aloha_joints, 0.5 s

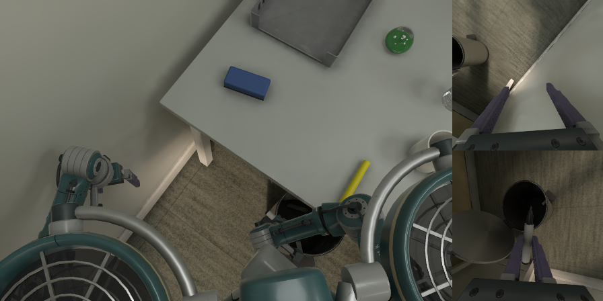R joints 56 9 -118 87 46 -82 63, 247 -108 552, 16 -34 -92, -56 74 -37, 17. L joints 62 47 -61 76 70 -93 23, 397 295 733, 0 0 -100, 0 100 0, 80. Torso joints 409. Camera 189 60 1605, 28 -5 -96, -17 -99 0
[1.087, 0.826, -1.056, 1.326, 1.223, -1.629, 0.406, 1.00, 0.983, 0.160, -2.065, 1.526, 0.800, -1.425, 1.100, 0.21, 0.409]

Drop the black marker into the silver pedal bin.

[1.084, 0.826, -1.056, 1.326, 1.223, -1.626, 0.405, 1.00, 0.662, 0.113, -2.167, 0.953, 0.490, -1.079, 1.144, 0.10, 0.410]
